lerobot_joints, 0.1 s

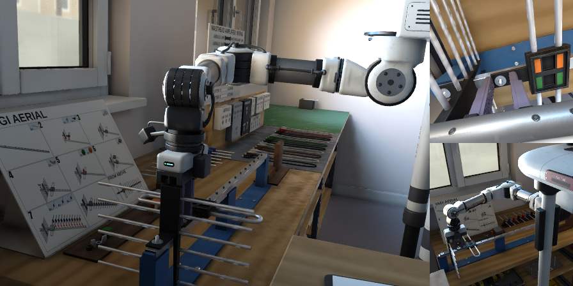R joints -3 92 -95 98 -88 85 102, 563 413 124, -1 -1 -100, -2 -100 1, 26. Torso joints 607. Base. Camera 282 1065 410, 32 -92 -21, -94 -34 6
{"j1.pos": -3.4, "j2.pos": 92.4, "j3.pos": -95.0, "j4.pos": 97.6, "j5.pos": -87.7, "j6.pos": 85.2, "j7.pos": 101.7, "grip.pos": 23, "t1.pos": 607.2, "forward.pos": 0.0, "left.pos": 0.0, "turn_left.pos": 0.0}

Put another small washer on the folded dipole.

{"j1.pos": -3.4, "j2.pos": 93.9, "j3.pos": -93.4, "j4.pos": 97.6, "j5.pos": -86.0, "j6.pos": 86.6, "j7.pos": 101.3, "grip.pos": 23, "t1.pos": 607.2, "forward.pos": 0.0, "left.pos": 0.0, "turn_left.pos": 0.0}
